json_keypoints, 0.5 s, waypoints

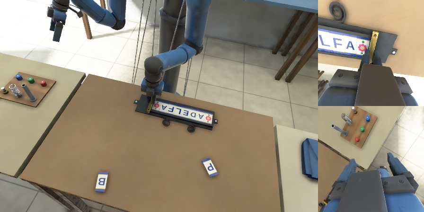R 436 -311 215, 46 -13 -88, -41 -91 -8, 94. L 317 217 41, 0 0 -100, 43 -90 0, 13. Base. Camera 814 622 843, -49 -35 -80, -64 76 6
{"right": {"points": [380.3, -295.6, 320.8, 458.7, -258.8, 220.1, 412.3, -362.5, 210.6]}, "left": {"points": [316.9, 217.2, 160.8, 324.2, 202.1, 40.8, 309.7, 232.1, 40.8]}, "base": [0.0, 0.0, 0.000]}

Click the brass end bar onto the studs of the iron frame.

{"right": {"points": [380.5, -295.5, 321.5, 458.7, -258.3, 220.6, 412.2, -362.0, 210.9]}, "left": {"points": [316.3, 216.6, 150.5, 322.2, 204.6, 30.5, 310.9, 228.5, 30.5]}, "base": [-0.2, 0.0, 0.000]}
